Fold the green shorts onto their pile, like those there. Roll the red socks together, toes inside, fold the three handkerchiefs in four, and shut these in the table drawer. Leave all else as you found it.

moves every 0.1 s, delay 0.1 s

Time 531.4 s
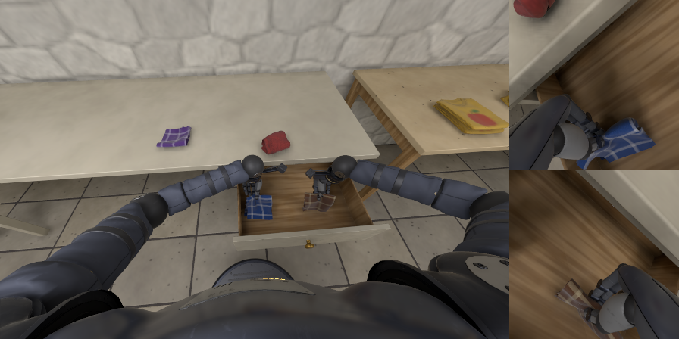C554 R565663334504590456493544590000t515536625i521552625m504551626r487547622l473549610e620579281 L500663335504590456507456411000t515461625i522448626m504449625r487453621l473451609e428605296 E495555

hold
hold
hold
hold
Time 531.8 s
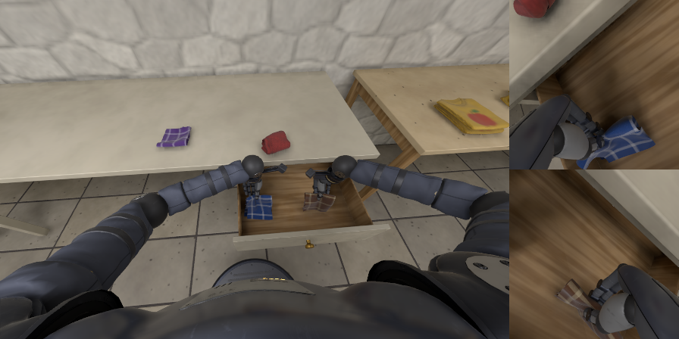C554 R565663334504590456493544590000t515536625i521552625m504551626r487547622l473549610e620579281 L500663335504590456507456411000t515461625i522448626m504449625r487453621l473451609e428605296 E495555

hold
hold
hold
hold
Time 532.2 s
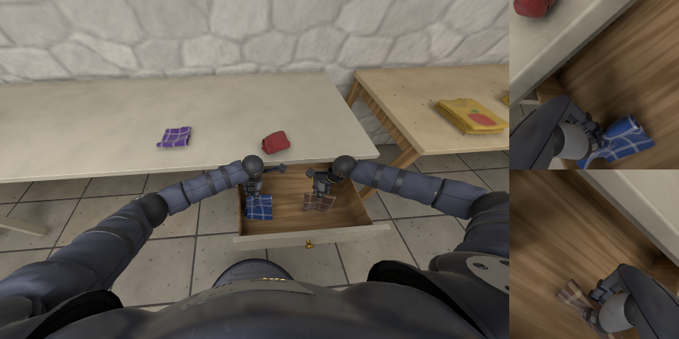C554 R565663334504590456493544590000t515536625i521552625m504551626r487547622l473549610e620579281 L500663335504590456507456411000t515461625i522448626m504449625r487453621l473451609e428605296 E495555

hold
R494503505497500500500 L499502503503500501500
R489506510495500500500 L499505506506500501500
R489506515499500500500 L499506508507500500500
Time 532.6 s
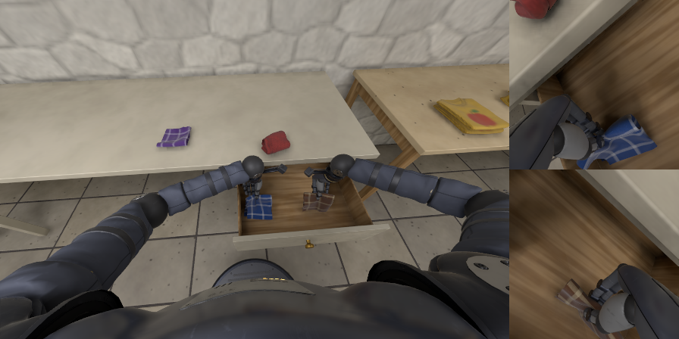C554 R563665336504588453493547588000t515536625i521552625m504551626r487547622l473549610e617582285 L500664337503592460508460409000t515461625i522448626m504449625r487453621l473451609e428606296 E495555

R493506516504500500500 L499507507506500500500e498499501
R496505515507500500500 L499507506506500501500
R499505513507500501500 L499506507507500501500
R499505511507500501500 L500507506507500500500
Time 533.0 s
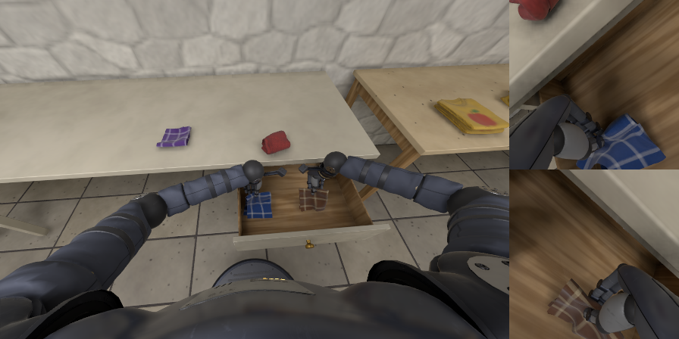C554 R561667343503592460493540591000t515536624i521552625m504551626r487547622l473549610e615584286 L499667340503595469508469405000t515461625i522448626m504449625r487453621l473451609e427606295 E495555

R499506508508500501500 L500507505506500500500
R499505507508500500500 L499508505506500501500
R500505506507500500500 L499508504507500501500
R499506506507500501500 L500508504507500501500
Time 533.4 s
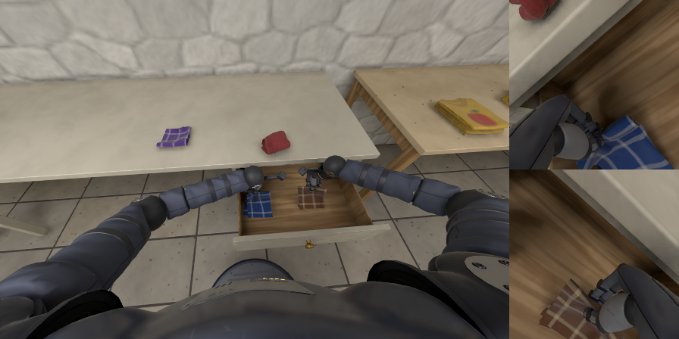C554 R561670347503595470492530595000t515536624i521552625m504551626r487547622l473549610e615585285 L499671343502598478508478403000t515461625i522448626m504449625r487453621l473451609e427607294 E495555

R499506506508500501500 L500508504506500500500
R499507506508500501500 L500510504506500500500
R499508506507500501500 L499511505507500501500
R499508507507500501500 L499511504507500501500
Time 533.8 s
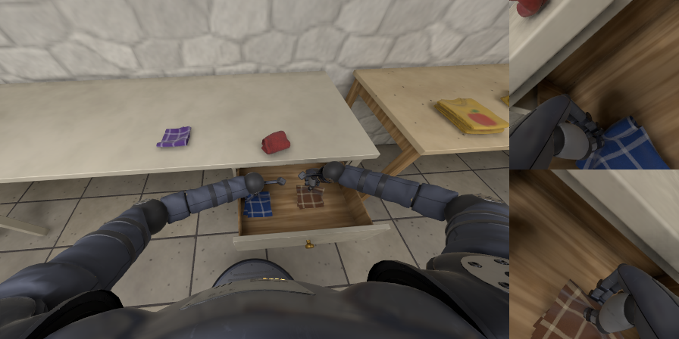C554 R560673350501598481492519598000t515536624i521552625m504551626r487547622l473549610e615588283 L499675345501599488508488401000t515461625i522448626m504449625r487453621l473451609e428609292 E495555

R500509506507500500500 L499513504506500500500
R500511506508500500500 L500514504506500500500
R499513506508500501500 L500514504506500501500
R499515506507500501500 L500509502504500500500
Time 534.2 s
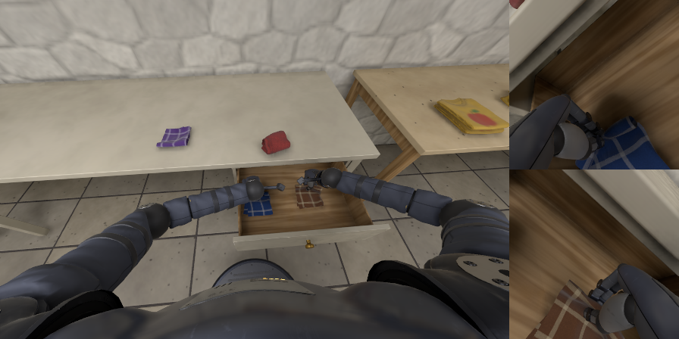C554 R560678353501600492492508599000t515537624i521552625m504551626r487547622l473549610e614591281 L499681347500600497508497400000t515461625i522448626m504449625r487453621l473451609e430611290 E495555

R499515506506500501500e494509499
R500510504504500500500
hold
hold
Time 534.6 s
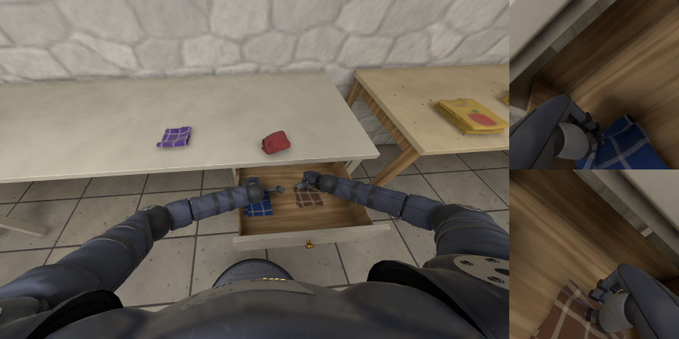C554 R560682355500600498492502600000t515537624i521552625m504551626r487547622l473549610e612594281 L499682348501600498508498400000t515461625i522448626m504449625r487453621l473451609e430611290 E495555

hold
hold
R500501499503500500500 L499501500503499501500
R500502499507500501500 L499502500507499501500
R500503498509500501500 L501503498509500501500e499503496
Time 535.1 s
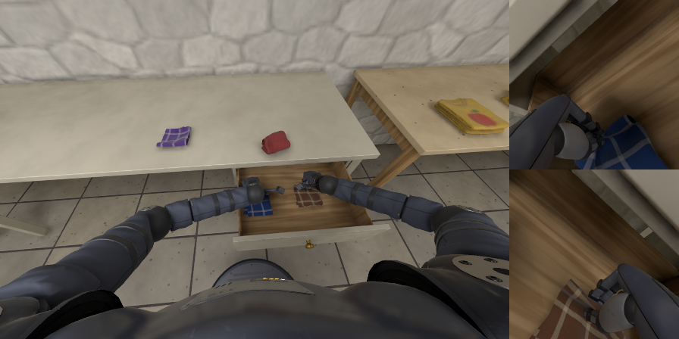C554 R560682355500600503492497600000t515537624i521552625m504551626r487547622l473549610e612595279 L499682348500600503509503400000t515461625i522448626m504449625r487453621l473451609e430612289 E495555

R500503498510500501500 L500504498510501501500
R500503498509500501500 L500504499509500501500
R500503499508500501500 L500504499508500501500t501485495
R500503500507500501500t501510497i499496498m500498498r500503500l499502500 L499503500507500501500t501489497i499506498m500502499r500498500l499498500
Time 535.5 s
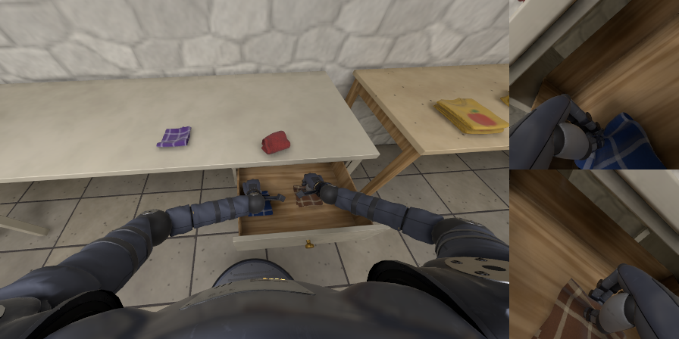C554 R560683355499599515492485599000t515537624i521552625m504551626r487547622l473549610e612598275 L499683348499599515508515401000t515461625i522448626m504449626r487453621l473451609e430613288 E495555

R500502501507500500500t500504499i500501499m500503499r500507500l500505500 L499502501507500500500t500495498i499501499m500499499r500494500l499495500
R500501502506501500500t500498500i500506500m500507500r500511500l500508500 L499502502506500500500t500504499i499493500m500492500r500490500l499491500
R500500502505500501500t500498500r500510500l500507500 L499501502505500501500t500500499i500495500m501497500r500494500l500495500
R500499502504500501500t500494500i500508500m501508500r500508500l500506500 L500499502504500501500t501507500i500490499m501491500r500491500l501493500
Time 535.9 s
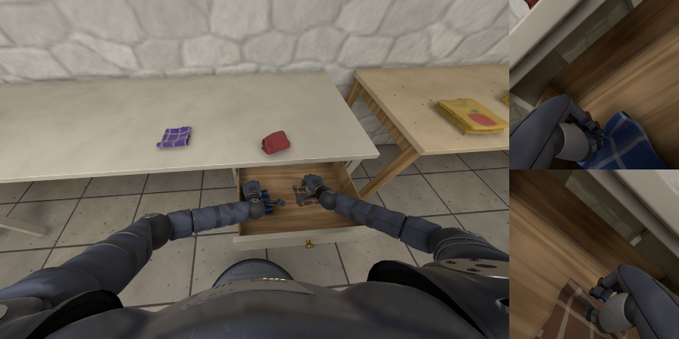C554 R560683356498597525492475596006t515536624i521557625m504557625r487557622l473556609e611602269 L499683349498597525508526404004t515462624i521444626m504444625r487445621l472443609e430615285 E495555

R500499502504500500500t500496500i500504500m500504500l500506500 L500499502503500500500t500503500i500496499m500497500r500496500
R500499502503500500500t500494500i500505500m500505500r500505500l500509500 L500499502503500500500t500507500i500494499m500493500r500492500l500491500
R500499502503500500500r500504500 L499499502503500500500t500504500i500498500m500497500r500496500l500495500
R500499502503500500500t500495500i500505500m500505500r500505500l500506500 L500499503503500500500t500506500i500494500m500494500r500494500l500493500
